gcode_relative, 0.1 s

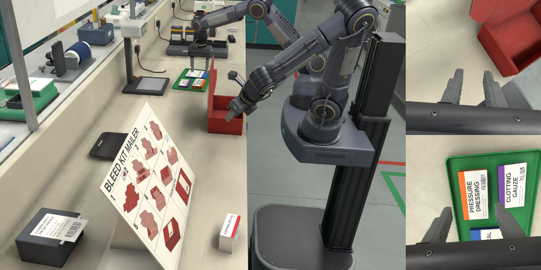R 569 -344 89, 0 0 -100, 99 -11 0, 61. L 396 234 138, 39 -45 -81, -61 -78 14, 29. Base. Camera 405 1431 744, 7 -86 -50, -100 -9 3

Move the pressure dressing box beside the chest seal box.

T1 G91 G1 X0.4 Y-0.4 Z-5.1
